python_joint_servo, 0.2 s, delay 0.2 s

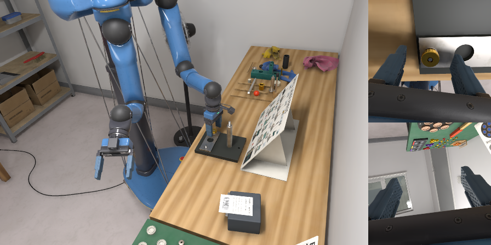R joints 63 -6 131 -8 -61 7, 279 -656 1039, 31 -85 -42, 94 34 0, 94. L joints -43 19 85 0 -104 -150, 425 -104 831, 0 0 -100, -21 -98 0, 70. Torso joints 680. Base. Camera 802 -1102 1717, -37 70 -61, 91 40 -10
right.servo_j([1.092, -0.097, 2.287, -0.134, -1.063, 0.122])
right.gripper.move(0.094)
left.servo_j([-0.746, 0.331, 1.484, 0.003, -1.816, -2.611])
left.gripper.move(0.070)
torso.move(0.680)
base.move(0.000, 0.000, 0.000)

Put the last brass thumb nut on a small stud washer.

right.servo_j([1.092, -0.098, 2.289, -0.134, -1.064, 0.123])
left.servo_j([-0.628, 0.242, 1.704, 0.041, -1.940, -2.484])
